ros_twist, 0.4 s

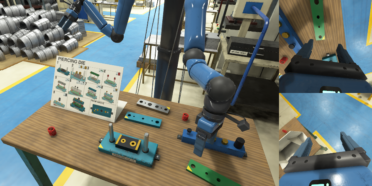R 404 -530 366, 70 -16 -69, -22 -97 0, 94. L 517 551 165, 13 8 -99, 99 -12 12, 78. Base. Camera 960 608 650, -63 -52 -57, -65 76 3

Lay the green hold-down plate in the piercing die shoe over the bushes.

right_twist: {linear: {x: 0.000, y: 0.000, z: 0.000}, angular: {x: 0.00, y: 0.00, z: 0.00}}
right_gripper: {position: 0.094}
left_twist: {linear: {x: -0.047, y: 0.152, z: -0.026}, angular: {x: -0.22, y: 0.27, z: 0.51}}
left_gripper: {position: 0.078}
cmd_vel: {linear: {x: 0.000, y: 0.000}, angular: {z: 0.000}}
